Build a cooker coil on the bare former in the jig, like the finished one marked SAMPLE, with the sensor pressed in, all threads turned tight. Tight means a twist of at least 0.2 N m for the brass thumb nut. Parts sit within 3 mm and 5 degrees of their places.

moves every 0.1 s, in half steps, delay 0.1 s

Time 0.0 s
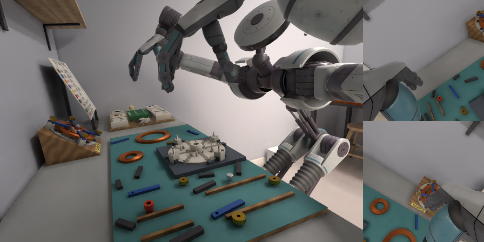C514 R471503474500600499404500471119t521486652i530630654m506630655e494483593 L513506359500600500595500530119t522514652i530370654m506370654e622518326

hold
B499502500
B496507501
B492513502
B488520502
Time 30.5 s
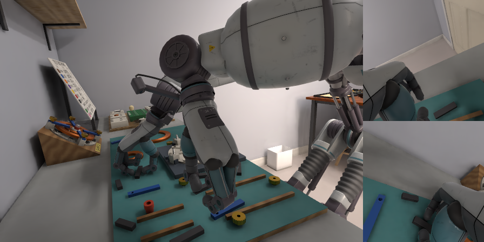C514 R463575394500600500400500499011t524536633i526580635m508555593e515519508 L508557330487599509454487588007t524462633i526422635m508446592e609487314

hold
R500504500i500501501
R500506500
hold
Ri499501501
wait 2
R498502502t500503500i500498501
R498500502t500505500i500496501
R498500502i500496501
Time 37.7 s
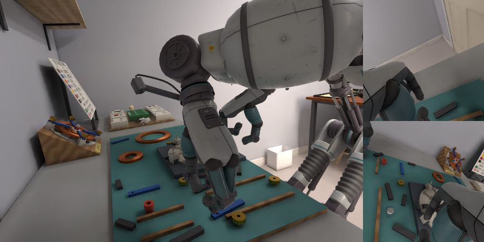C514 R540559391500600500404500527011t524536633i526580635m509555593e518491486 L508556330487599509454487588007t524462633i526422635m508446592e609487314

R492568467e514486461
R494566477e509512470
R498556490e502524488
R500540498
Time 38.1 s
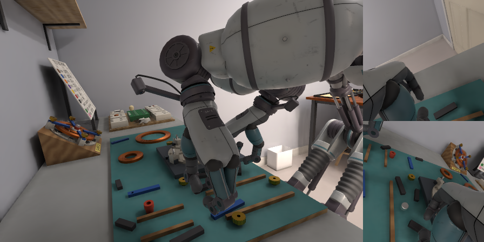C514 R538573386500600500404500527011t524536633i526580635m509555593e520491480 L508557329487599509454486588007t524462633i526422635m508446592e609487314

R500526502
hold
R500504500
hold
hold
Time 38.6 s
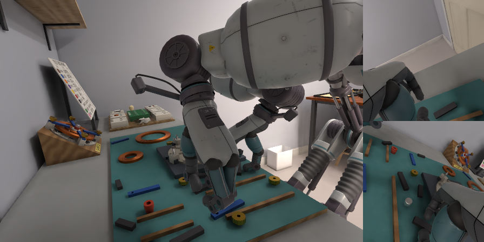C514 R538576386500600500404500527011t524536633i526580635m509555593e520493479 L508556330487599509454487588007t524462633i526422635m508446592e609487314

R500502502i500499501
R500500502t500503500i501496501
R500498502i501496501
Rt500504500i501495500
Rt500503500i500495500
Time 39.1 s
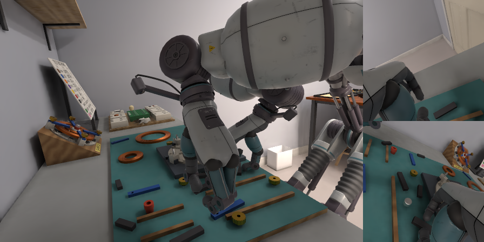C514 R538575386500600500404500527006t524539633i527576636m509555593e519493480 L508557330487599509454486588007t524462633i526422635m508446592e609487314

Rt500503500i500495500
Rt500503500i500495500
Rt500499499i500499499
Rt500501498i500497498m500500499
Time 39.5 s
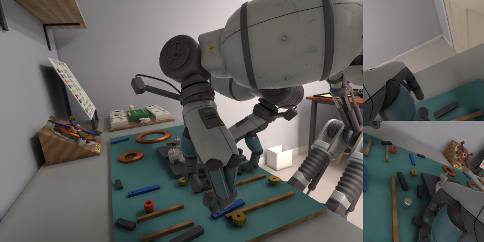C514 R538575386500600500404500527002t524541634i527572636m509555593e519493480 L508556330487599509454487588007t524462633i526422635m508446592e609487314

Rt500504497i501495497m500499496
Rt501507497i501494497
R500498500t501506498m500500496
R500482500t501507498i501494497m500500496
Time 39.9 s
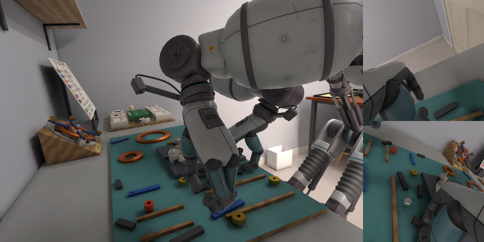C514 R538575386500600500404500527001t524541632i527571635m509554589e519493480 L508556330487599509454486588007t524462633i526422635m508446592e609487314

R498460500500504500500m500500496e501468504
R484432511500516500500m500500496e507428503
R467418522502530500500m500500496e512400508
R439430538502546500500e509412519
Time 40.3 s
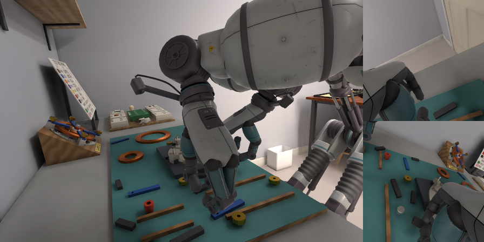C514 R535564389500600500407500537001t524542633i527571635m509554584e521480481 L508557329488599509454487588007t524462633i526422635m508446592e609488313

R419454550500558500500m500500496e507428527
R408482558500564500500e503454528
R406492556502566500500e505462517
R408498556502568500500m500502498e503474516
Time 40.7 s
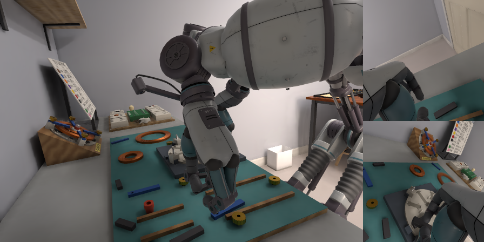C514 R518558400500600499432501573001t524542633i527571635m509554580e521469487 L508557330487599509454487588007t524462633i526422635m508446592e609487314

R410498556502566500500e497492519
R414500555502556500500e492506524
R419500550502544500500e501484516
R441500536500528502500e503480508
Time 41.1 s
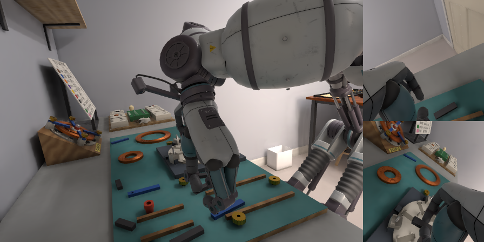C514 R500558411501600500467501594001t524542633i527571635m509556578e521467491 L508556330487599509454487588007t524462633i526422635m508446592e609487313

R467498520500514502500e503486506
R487500508e500498500
hold
hold
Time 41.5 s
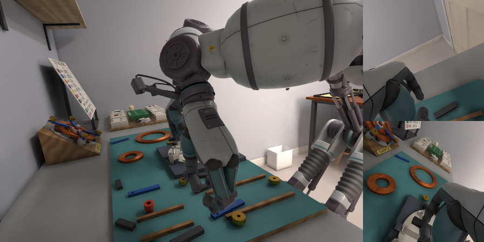C514 R495557414500600500473500596001t524542633i527571635m509556578e521466492 L508556329487599509454486588007t524462633i526422635m508446592e609487314

hold
R502520500500498500500
R502540500502498498500
R502554500502498498500
R498552498500498498500
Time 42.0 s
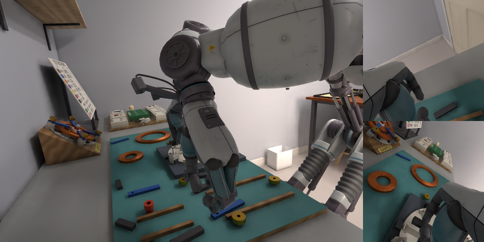C514 R496563414501600501472500596001t524542633i527571635m509556578e520470491 L508556330487599509454487588007t524462633i526422635m508446592e609487314

R500542500
R500524500
R500510500
hold
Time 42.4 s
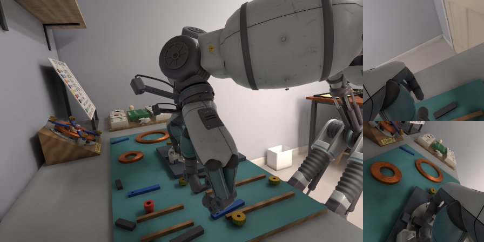C514 R495570414502600500471500596001t524542633i527571635m509556578e519474490 L508557330487599509454487588007t524462633i526422635m508446592e609487314

hold
hold
L487514496
L474532492500498500500
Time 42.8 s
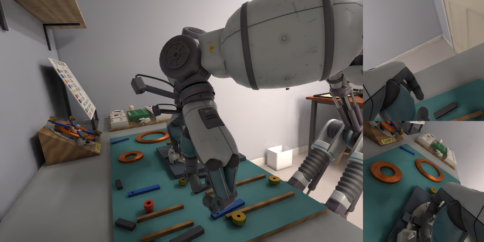C514 R496570414502600500471500596001t524542633i527571635m509556578e519474490 L507557329487599509454486588007t524462633i526422635m508446592e608488314

L460552488
L453564487500498500500
L468566491500498500500e468526517
L485556496
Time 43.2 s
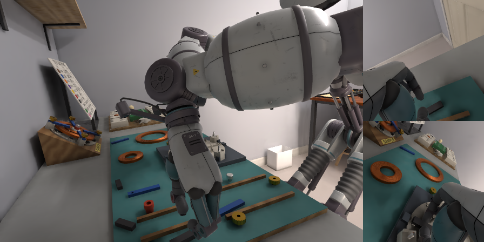C514 R495570414502600500471500596001t524542633i527571635m509556578e519474490 L499570327488599509452486587007t524462633i526422635m508446592e601494318

L496538499
L500526500
L500512500
L500504500
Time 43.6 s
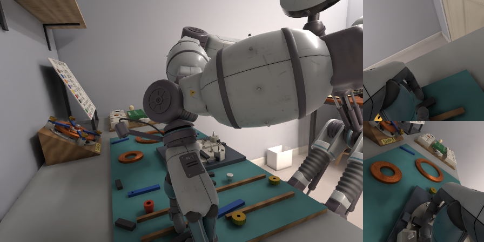C514 R495570414502600500471500596001t524542633i527571635m509556578e519474490 L499576327488599509452486587007t524462633i526422635m508446592e600496318

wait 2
Rt501503499i501497498 L502500500t500497500i500503500
Rt500499500i500499500 L502500498t500496500i500504500
Ri500501500 Lt500496500i501504500
R500496500 L500500500t500502500i501505500m500500501
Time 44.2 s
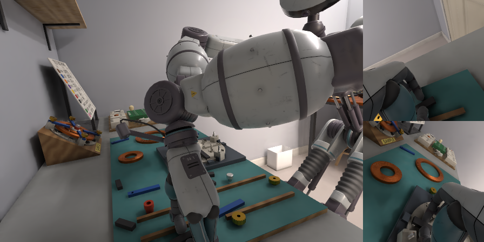C514 R495570414502600500471500596003t524541633i527571635m509556578e519474490 L499576327488599509452486587003t524459633i527425635m508446592e601496318

R500480500500498500500t500499500i500502500 Li501505500
R501456504500492500500t500499500e506466511 Lt500501500i499500500
R499426518500480500500t500495500i499507500m500499504e508442535 Lt500497499i500500499m500500499
R498406539500464500500i499507500m500499507e509424567 L502496500t500493498i500502498m500501496
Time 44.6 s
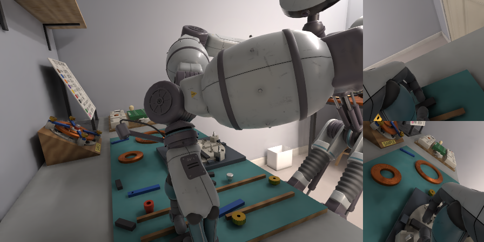C514 R495564415502600500467500594005t524540633i527573635m509556578e520467493 L499576327488599509452486587003t524461633i527429635m508446593e601497318

R496412572500452500500t500497500m500500507 L500478502500502500500t500495499
R496436600500444500500m500500507 L501456508500506500500t501496499i501504499m500500496e508476497
R495466616500438500500m499500507 L501430528498518500500t501496499i501505498m500500496e510460496
R495486618498436500500m499499506 L501416555498530498500t501495498i501505498m500500496e508454499
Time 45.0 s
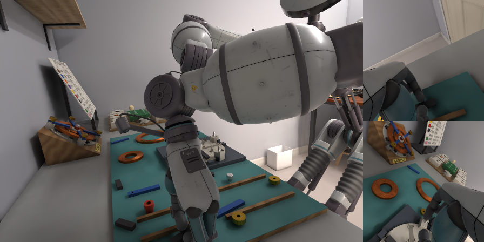C514 R495548430501600501436500577011t524536633i526580635m509555587e522454520 L499570327488599509455486588000t524458633i527429635m509446589e602492317

R495498618498434498500m500499504 L504430586496540499500t501494498i501506498m500500496e504460501
R495498616498434498500 L506458609496548499500t501493497i501506497m500500496e499470504
R496500612498436500500 L505484617496552499500t501492497i501507497m500500496e491482508
R496500608498438500500 L503494615498552498500m500500496e487490508
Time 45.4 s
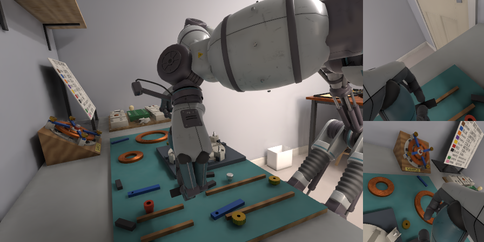C514 R494547455501600501407500538011t524536633i526580635m509554592e529455557 L500557346491599509484490598000t524458633i527429635m509446583e602485318

R495502606498442500500 L504502611498554498500e489490510
R495502606498446500500 L506500607498554500500m500499498e488490510
R496500608498448500500 L505500605496554501500e488494510
R494498612498452498500 L506498609496556501500m500498499
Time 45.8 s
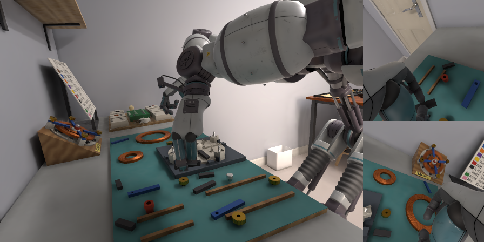C514 R494548477500600501400500497011t524536633i526580635m509554592e545464592 L502557369495599509522493597000t524458633i527429636m509446580e599483321

R495502602498462498500 L507502614498560500500e482494515
R495502580498474498500e576576591 L505500617498562502500e480490515
R496500549498484500500e547558553 L506500619499560504500e479492522
R497500521500494500500 L506502621499558504500e471494523
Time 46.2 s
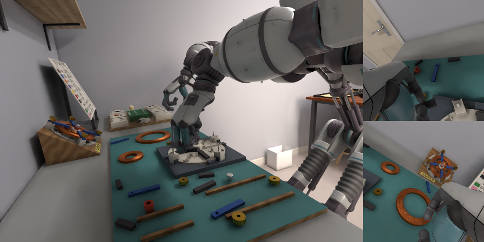C514 R493547496500600500404500472011t524536633i526580635m509554592e562479612 L503557394497600507562496579001t524458633i527429636m509444579e594482325

L506502623498556502500e466494528
L507502625500552502500e461500533
R498500500 L505502617500542502500e459500535
L502498599503532504500e463500535
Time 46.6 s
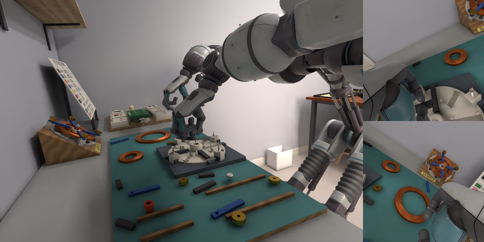C514 R493547497500600500404500471011t524536633i526580635m509554592e562480612 L505557419498600506587499550001t524458633i527429636m509444579e585481332

L504502572502520502500e470502529
L503500542502512502500
L501500520
hold
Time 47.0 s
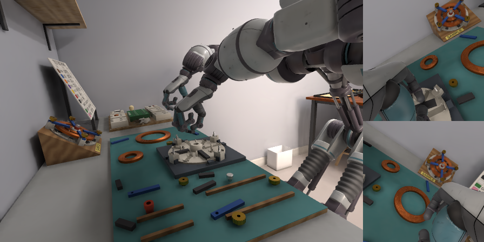C514 R493548498500600500404500471011t524536633i526580635m509554592e562480612 L506557433498600506593500537001t524458633i527429636m509444579e581481337

hold
hold
hold
L494520499504496501500
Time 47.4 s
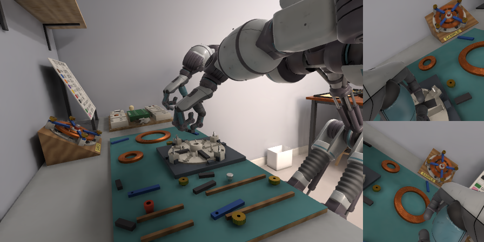C514 R493547498500600500404500471011t524536633i526580635m509554592e562480612 L506557433497600506593500537001t524458633i527429636m509444579e581481336

L490538500506494501500
L492552499504494501500e492534501
L496550499502496502500e494528501
L500540500e496520501
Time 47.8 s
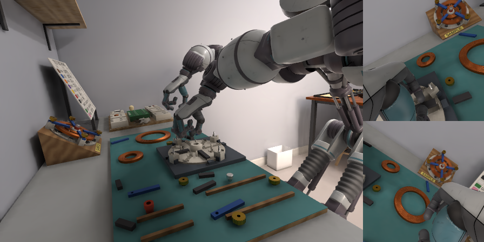C514 R493548497500600500404500471011t524536633i526580635m509554592e562480612 L504566433496599509591499541001t524458633i527429636m509444579e580487337

L500524500
hold
L500506500
hold
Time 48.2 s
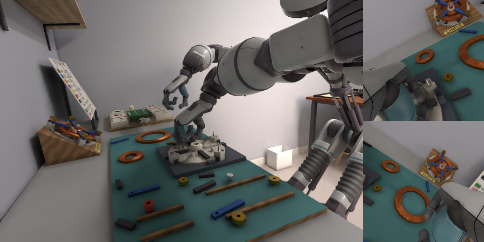C514 R493547498500600500404500471011t524536633i526580635m509554592e562480612 L504569433496599510591500541001t524458634i527430635m509444579e580489337

hold
L500500500498498498500
L498496500493494497500
L496496501491492495500
